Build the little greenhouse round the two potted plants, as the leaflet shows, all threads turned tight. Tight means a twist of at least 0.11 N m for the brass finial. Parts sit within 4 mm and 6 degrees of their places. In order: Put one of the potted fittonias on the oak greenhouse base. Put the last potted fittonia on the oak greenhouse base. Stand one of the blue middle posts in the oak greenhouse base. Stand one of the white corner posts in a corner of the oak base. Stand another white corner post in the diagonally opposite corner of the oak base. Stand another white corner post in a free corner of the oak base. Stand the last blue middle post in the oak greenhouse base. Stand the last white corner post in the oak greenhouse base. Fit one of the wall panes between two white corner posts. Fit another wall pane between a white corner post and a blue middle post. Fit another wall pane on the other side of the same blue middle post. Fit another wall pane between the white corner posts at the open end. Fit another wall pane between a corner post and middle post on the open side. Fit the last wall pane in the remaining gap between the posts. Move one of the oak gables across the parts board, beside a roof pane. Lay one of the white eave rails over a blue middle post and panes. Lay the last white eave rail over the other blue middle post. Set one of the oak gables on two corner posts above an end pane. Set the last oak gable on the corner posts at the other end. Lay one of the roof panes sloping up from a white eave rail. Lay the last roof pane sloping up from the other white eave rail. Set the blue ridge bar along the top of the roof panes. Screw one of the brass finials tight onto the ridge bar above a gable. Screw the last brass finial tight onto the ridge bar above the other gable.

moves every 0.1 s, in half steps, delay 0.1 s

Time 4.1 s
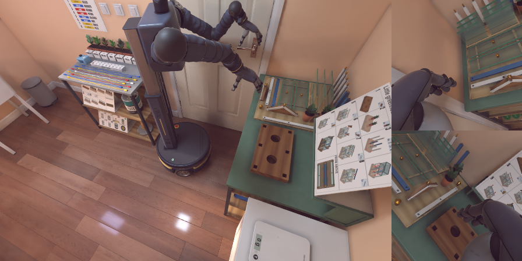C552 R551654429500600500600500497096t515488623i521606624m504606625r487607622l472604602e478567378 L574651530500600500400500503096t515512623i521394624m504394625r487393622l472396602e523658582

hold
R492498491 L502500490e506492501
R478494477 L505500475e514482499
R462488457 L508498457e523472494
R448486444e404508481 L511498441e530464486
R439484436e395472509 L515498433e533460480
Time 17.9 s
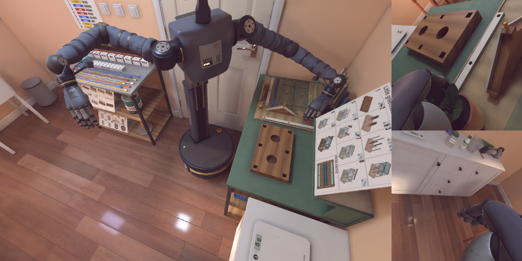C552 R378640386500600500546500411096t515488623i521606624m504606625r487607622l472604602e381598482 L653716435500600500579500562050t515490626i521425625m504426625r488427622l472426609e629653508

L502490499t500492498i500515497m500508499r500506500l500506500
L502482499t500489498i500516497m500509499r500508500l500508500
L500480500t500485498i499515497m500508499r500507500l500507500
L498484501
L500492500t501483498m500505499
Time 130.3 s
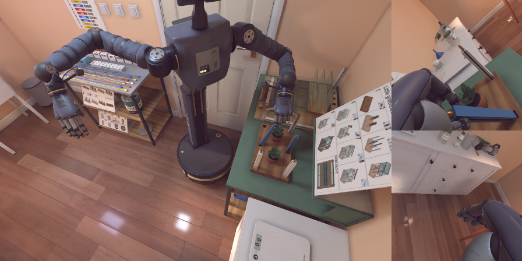C552 R372640374500600500544500410096t515488623i521606624m504606625r487607622l472604602e377598470 L586685394499596471534527590005t517468624i517441626m506455563r490457556l478459551e619660504

L475496489507500484500
L467496486509500477500
L463498484510500474500
L464500485511500475500
L473502489509500482500
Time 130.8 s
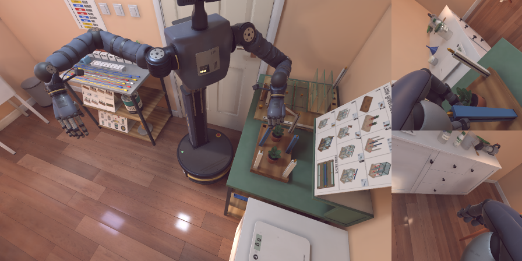C552 R372640374500600500544500410096t515488623i521606624m504606625r487607622l472604602e377598470 L580684392514596477537516591005t517468624i517441626m506455563r490457556l478459551e617666492

L481500492505500488500
L489500496502500493500
hold
hold
hold
L495502497502500496500
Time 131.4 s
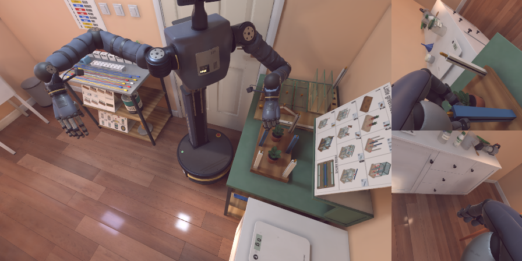C552 R372640374500600500544500410096t515488623i521606624m504606625r487607622l472604602e377598470 L576685390524595482538508592005t517468624i517441626m506455563r490457556l478459551e615669483

L488506495504500492500
L484510493504500492500
L485514494504500492500
L490518498
L497518500
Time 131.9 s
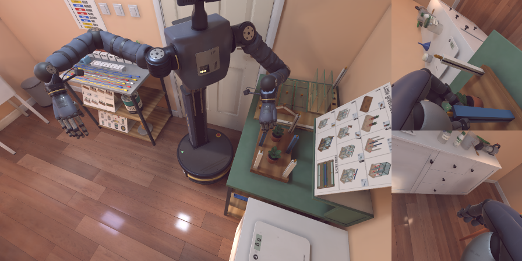C552 R372640373500600500544500410096t515488623i521606624m504606625r487607622l472604602e377598470 L573687389530594484539503592005t517468624i517441626m506455563r490457556l478459551e612671478

L498512501
hold
hold
hold
hold
hold
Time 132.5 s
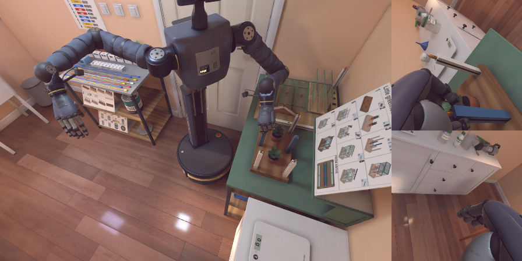C552 R372640374500600500544500410096t515488623i521606624m504606625r487607622l472604602e377598470 L573689389530594484539503592005t517468624i517441626m506455563r490457556l478459551e612672479

L502502499
hold
L500502500
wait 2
Lt501492498i500509497
Lt501500500i500501500
Lt500501500i500498500
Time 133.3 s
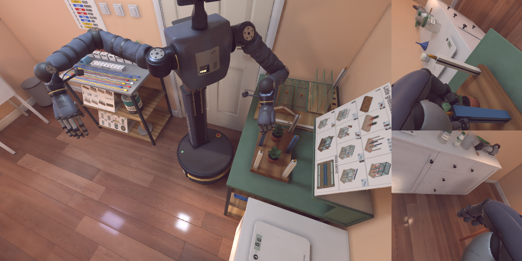C552 R372640374500600500544500410096t515488623i521606624m504606625r487607622l472604602e377598470 L573689389530594484539503592006t516468624i517441626m506455563r490457556l478459551e612672479

Lt500502500i500497500
Lt500503500i500497500
Lt500508500i500491500m500500502r500501502l500501501
Lt499507500i499491499m500503504r500504503l501503503
Lt499504500i499494499m500500507r500501505l501502505
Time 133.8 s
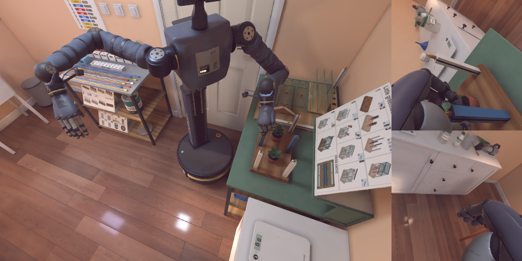C552 R372640374500600500544500410096t515488623i521606624m504606625r487607622l472604602e377598470 L573690389530594484539503592015t516474624i517433626m506455564r490458557l478459551e612672479

Lm500500506r500501504
Lt499500500i499500500m500500506r500499505
L500488500m500500505r500501505l500500502
L500470500m500501503
L501448502m500500502r500500502l500500502
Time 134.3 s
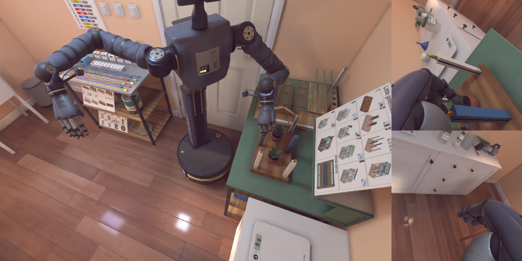C552 R372640374500600500544500410096t515488623i521606624m504606625r487607622l472604602e377598470 L573688389530594484539503592019t515477624i515429625m506457573r490460564l479461557e612672479

L504432502500498500500r500500501
L525432511501494502500l500500502
L557446528500488503500
L583466541501482504500
L595482546501480504500
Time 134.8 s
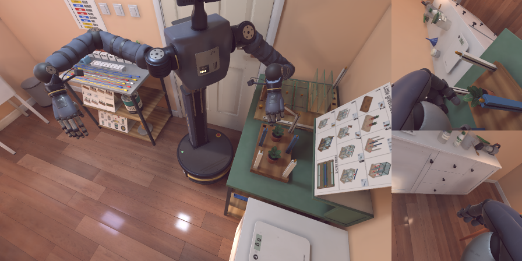C552 R372640373500600500544500410096t515488623i521606624m504606625r487607622l472604602e377598470 L581673392530594486533504594019t515477624i515429625m506457574r490460566l478461559e617666476

L596490547499478506500
L596494547499478506500
L596496547499476506500e515450597
L598496546498474504500
L598498546498474504500
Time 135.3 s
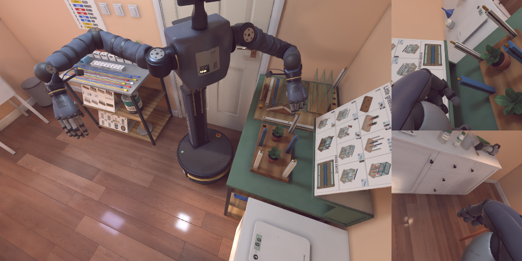C552 R372640374500600500544500410096t515488623i521606624m504606625r487607622l472604602e377598470 L607670405527596492512505599019t515477624i515429625m506457574r490460566l478461559e624653501

L596496547498474507500e499438581
L593496550498472507500e486466568
L593496553497470505500e474506553
L594496554497470505500
L592498558498470504500
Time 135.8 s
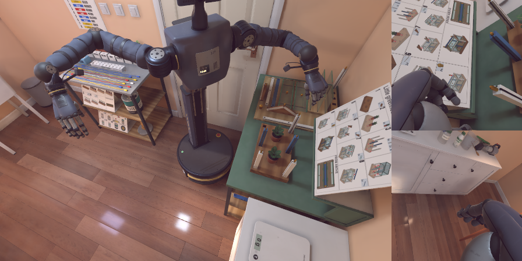C552 R372640374500600500544500410096t515488623i521606624m504606625r487607622l472604602e377598470 L632669419523597495486508599019t515477624i515429625m506457574r490460566l478461559e622643521

L591498560498470504500
L588498562497468505500
L586498564495468504500
L586498566495470504500
L584498568495470504500
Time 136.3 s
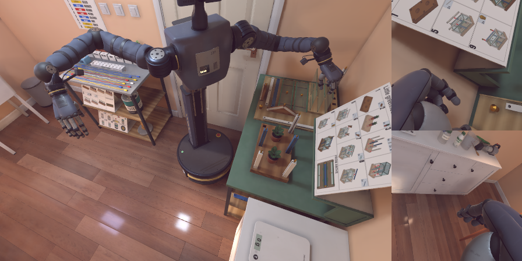C552 R372640374500600500544500410096t515488623i521606624m504606625r487607622l472604602e377598470 L657668435519598497459511590019t515477624i515429625m506457574r490460566l478461559e613653527

L581498570495470504500
L578498573495470504500
L577498574495470504500
L575496575497470503500
L574496577496472501500e497496505
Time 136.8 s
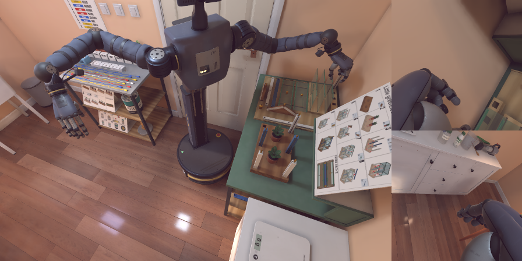C552 R372640374500600500544500410096t515488623i521606624m504606625r487607622l472604602e377598470 L678667454516599496435513575019t515477624i515429625m506457574r490460566l478461559e609657529

L572498578496472501500e499494506
L573498579496472501500e501496502
L572496578494474499500e506494498
L571494579494476499500e509488498
L571498579496478501500
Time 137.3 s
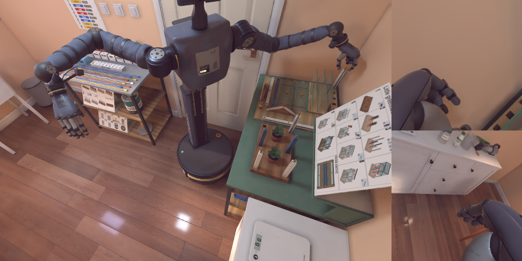C552 R372640374500600500544500410096t515488623i521606624m504606625r487607622l472604602e377598470 L698666475515599495418516556019t515477624i515429625m506457574r490460566l478461559e610656529

L571500579496478501500
L568508576496480498500
L564518571496482498500
L549530553499486498500
L526536528499492498500
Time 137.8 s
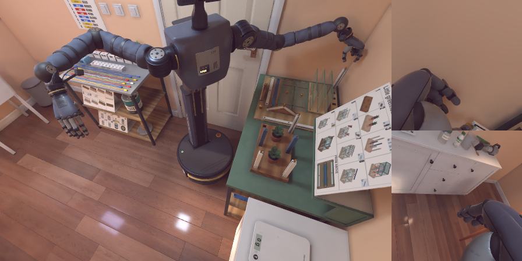C552 R372640374500600500544500410096t515488623i521606624m504606625r487607622l472604602e377598470 L716669496515599493410517539019t515477624i515429625m506457574r490460566l478461559e614652527

L508530509
L500516500502498499500
hold
hold
hold
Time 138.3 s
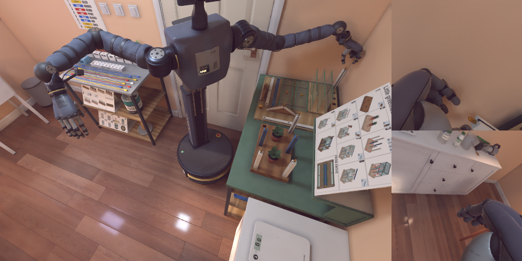C552 R372640374500600500544500410096t515488623i521606624m504606625r487607622l472604602e377598470 L718674498516598494409517537019t515477624i515429625m506457574r490460566l478461559e614652527

L503520497
L505540496
L503552497
L502552499500498500500
L502548499
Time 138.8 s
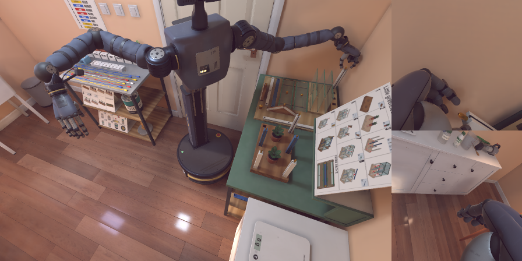C552 R372640374500600500544500410096t515488623i521606624m504606625r487607622l472604602e377598470 L719682497516599494409517537019t515477624i515429625m506457574r490460566l478461559e613655526

L500540500e494510499
L500524500
hold
L500500500
Lt500496500i500504500
Lt500495500i500505500
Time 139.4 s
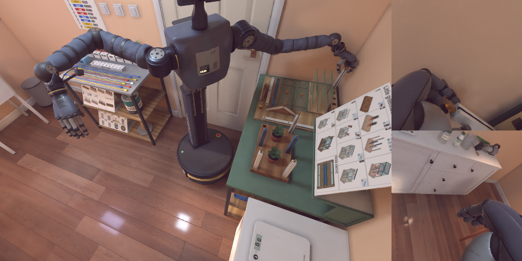C552 R372640374500600500544500410096t515488623i521606624m504606625r487607622l472604602e377598470 L719689497516598494408517536019t515477624i515429625m506457574r490460566l478461559e612657525

Lt500495500i500505500
Lt500496500i500505500
Lt500496500i500505500
Lt500496500i500505500
Lt500496500i501506500
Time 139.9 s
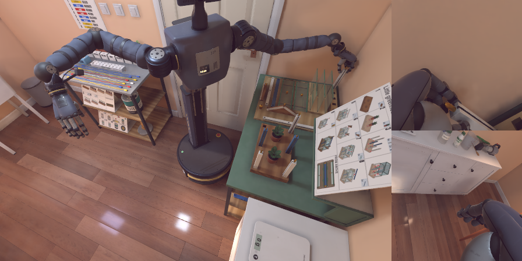C552 R372640374500600500544500410096t515488623i521606624m504606625r487607622l472604602e377598470 L719690497516598494408517536009t515471624i515436626m506457574r490460566l478461559e612657525

Lt500498500i500504500
Lt500495498i501507498
Lt501488496i502511495m500500497r500500497l501499498
L500498500t502483494i503516493
L500486500t501487496i501511496m500500497r500500497l501499497
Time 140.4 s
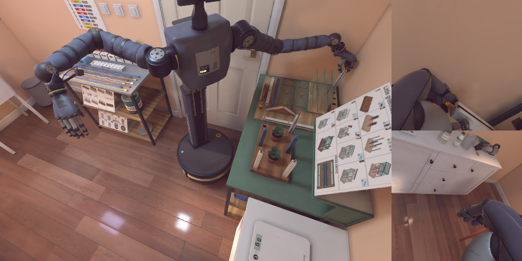C552 R372640374500600500544500410096t515488623i521606624m504606625r487607622l472604602e377598470 L719690497516598494408517536004t515468624i516442625m506457574r490460565l478461559e612657525

L500474500t501487496i501511496m500500497r500500497
L500468500m500500497r500500497l500500498
L500472500t501487496i502512496m500500497r500500497l500500498
L500482500
Lt502485495i502513495m500500497r500499497l500499498
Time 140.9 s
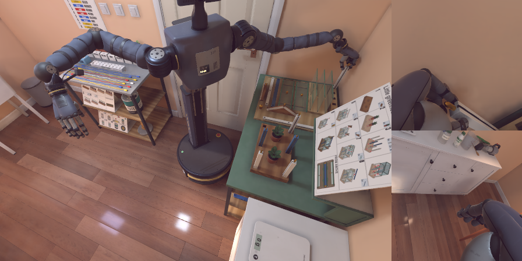C552 R372640374500600500544500410096t515488623i521606624m504606625r487607622l472604602e377598470 L719684497516598494408517536002t515467624i516442625m506457569r490460561l479460555e613655526

Lm500500497l500499498
Lt502484495i502514495m500500497r500499498l500499498
L497498497m500500497r500499498l500499498
L489492483
L479482468497500500500
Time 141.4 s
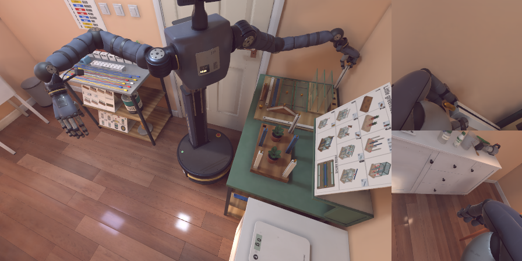C552 R372640374500600500544500410096t515488623i521606624m504606625r487607622l472604602e377598470 L719683497516598494408517536002t515466624i516442625m506456565r490459557l478459552e613655526

L467470447m500499499r499499499
L457460432496500498500
L451454421494500499500
L448454418494500499500
L448454418493500498500
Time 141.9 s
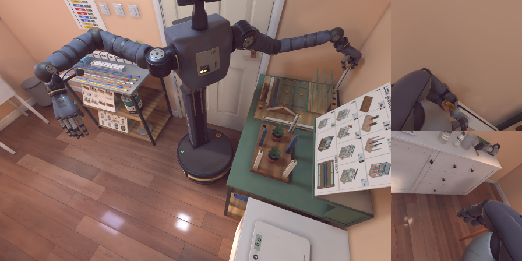C552 R372640374500600500544500410096t515488623i521606624m504606625r487607622l472604602e377598470 L709674482517598491408519535003t515466624i516442625m507455563r490458556l478458551e610658526

L447454420493500498500e502500496
L447454420493500498500e508494494
L445454421493500498500e512494490
L442454423492500499500e514494486
L440452425492500499500e517490486
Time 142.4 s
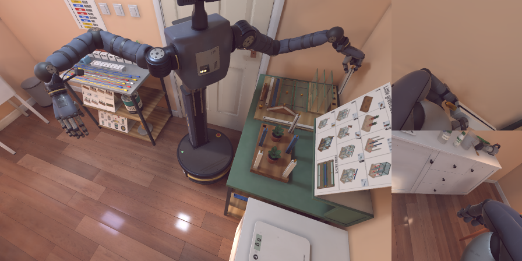C552 R372640374500600500544500410096t515488623i521606624m504606625r487607622l472604602e377598470 L695662460520597485409524533003t515466624i516441625m507455563r490458556l478458551e611659525

L437452427492500499500
L434452433493500498500
L431452435493500498500
L429452436492500499500
L426452439492500499500
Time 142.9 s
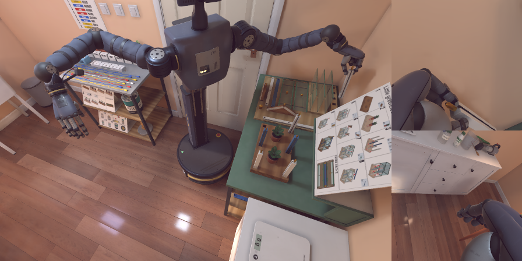C552 R372640374500600500544500410096t515488623i521606624m504606625r487607622l472604602e377598470 L677649441522595479409528531004t515466624i516440625m507455563r490458556l478458551e616655520

L423452442493500498500e530454486
L421452446493500498500e533442486
L420454450492500499500e534434485
L429462458493500498500
L441466466496500498500
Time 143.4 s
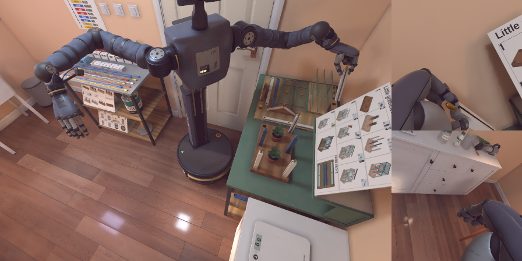C552 R372640374500600500544500410096t515488623i521606624m504606625r487607622l472604602e377598470 L656636426524593472410532528005t515467624i515440626m507455563r490458556l478458551e625642516

L447470471496502501500
L454474476496500501500e516460476
L457476479496500501500e513506450
L458478475497502500500
L457478473496502498500
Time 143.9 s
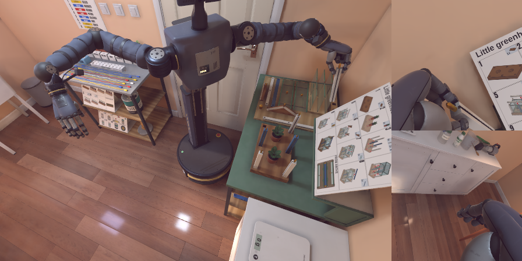C552 R372640374500600500544500410096t515488623i521606624m504606625r487607622l472604602e377598470 L642629418525592469410534526005t515467624i515440626m507455563r490458556l478458551e630629509

L453480471
L447482471497500500500e507512421
L442482470497500500500e509480433
L443500472496500498500e508464457
L446534472496500498500e505476475
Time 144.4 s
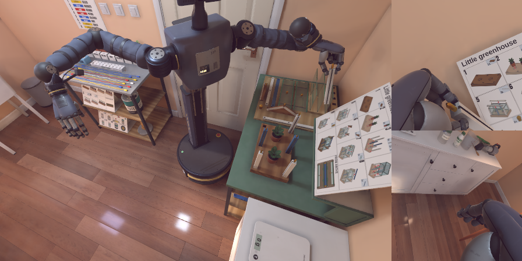C552 R372640373500600500544500410096t515488623i521606624m504606625r487607622l472604602e377598470 L629624411526590466410535526005t515467624i515440626m507455563r490458556l478458551e633633490

L459554479e501494489
L481552490e499506506
L497538500
L501518502
hold
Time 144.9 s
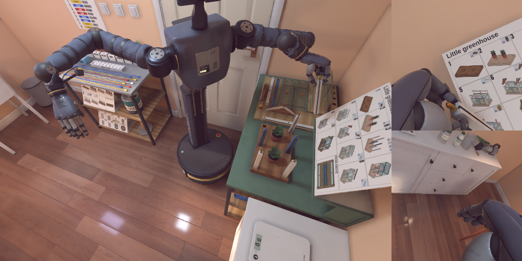C552 R372640373500600500544500410096t515488623i521606624m504606625r487607622l472604602e377598470 L621634406527590464410537525005t515467624i515440626m507455563r490458556l478458551e633631487

hold
hold
hold
hold
B492500500
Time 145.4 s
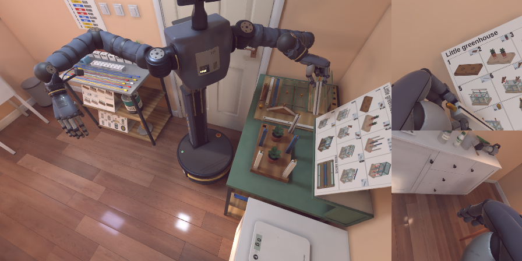C552 R372640373500600500544500410096t515488623i521606624m504606625r487607622l472604602e377598470 L621635406526590464410536525005t515467624i515440626m507455563r490458556l478458551e633631488

L500498500499500498500 B479500500
B465500500
B454500499
B445500499
B441500500
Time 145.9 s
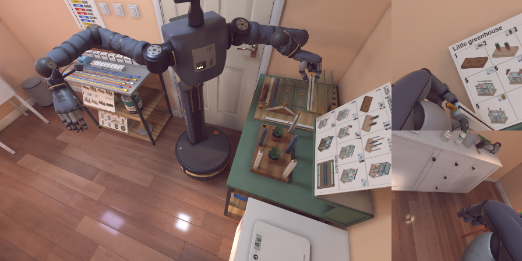C552 R366640385500600501544501410096t515488623i521606624m504606625r487607622l472604602e371598482 L615635418527589464411537525005t515467624i515440626m507455563r490458556l478458551e627631500

B441500500
L502502499 B445500500
B452500500
B464500500
B478500499
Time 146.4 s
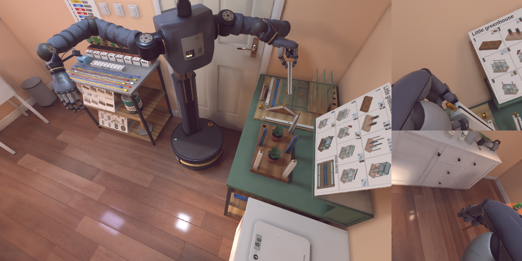C552 R353640413500600500544500410096t515488623i521606624m504606625r487607622l472604602e358598509 L601634446527589464411537525005t515467624i515440626m507455563r490458556l478458551e614631527

hold
hold
hold
hold
hold
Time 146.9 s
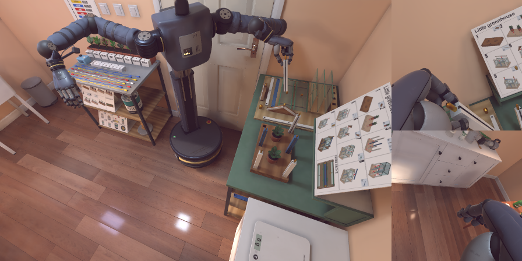C552 R351640417500600500544500410096t515488623i521606624m504606625r487607622l472604602e355598514 L599635449527589464411537525005t515467624i515440626m507455563r490458556l478458551e612631531

hold
hold
hold
hold
hold
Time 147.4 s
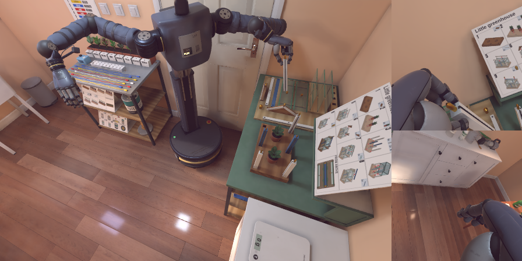C552 R350640418500600500544500410096t515488623i521606624m504606625r487607622l472604602e355598514 L599635450527589464411537525005t515467624i515440626m507455563r490458556l478458551e612631531

L491516495
L483536486498500501500t503484495r500499500
L473560473497500503500
L466578466497502503500
L464588462497502503500
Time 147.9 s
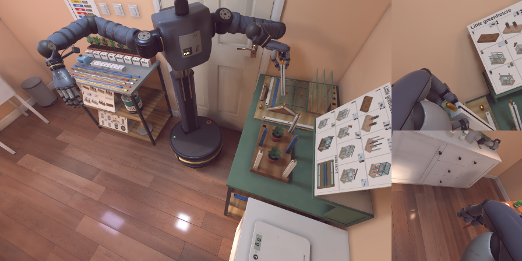C552 R350640418500600500544500410096t515488623i521606624m504606625r487607622l472604602e355598514 L596642447526589463410537525005t516467624i515440626m507455563r490457556l478458551e611635528

L462590464495502504500t502483495i503517494e480552473
L459592463495502504500e479550471
L462592464495500504500e477552475
L466590468497500505500e476548481
L474586475497502505500e478540492
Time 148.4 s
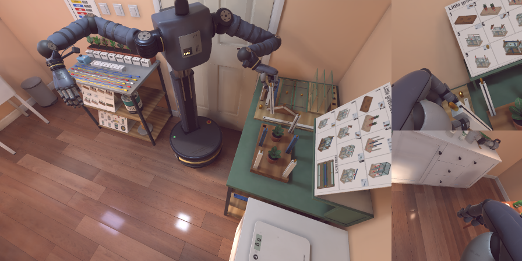C552 R350640418500600500544500410096t515488623i521606624m504606625r487607622l472604602e355598514 L586666437523589460410535525004t516467625i516440626m507455563r490457556l478458551e605650520

L486570486e486528501
L495548497
L498524501
hold
hold
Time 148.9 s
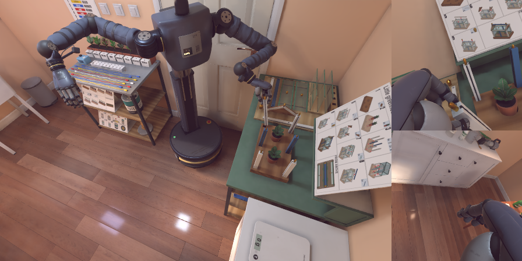C552 R350640418500600500544500410096t515488623i521606624m504606625r487607622l472604602e355598514 L582682433521588458409533525005t516467625i516440626m507455563r490457556l478458551e601657520

Lt501482494i503518493
hold
hold
L501506502498502501500
L504512502497504503500
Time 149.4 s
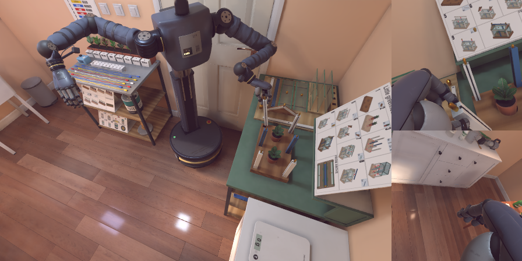C552 R350640418500600500544500410096t515488623i521606624m504606625r487607622l472604602e355598514 L582682433520588458409533525005t516467625i516440626m507455563r490457556l478458551e601657520

L504512502495506504500
L503510503495506504500
L498506507
L496502511
L495500512
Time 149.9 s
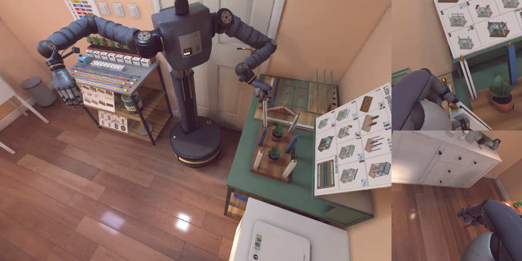C552 R350640418500600500544500410096t515488623i521606624m504606625r487607622l472604602e355598514 L582685434516588455409531528005t516467625i516440626m507455563r490457556l478458551e602656525

L495500509
L500500500504500502500
L505498488511500504500
L511496475518500506500t500482493
L514496467523500509500
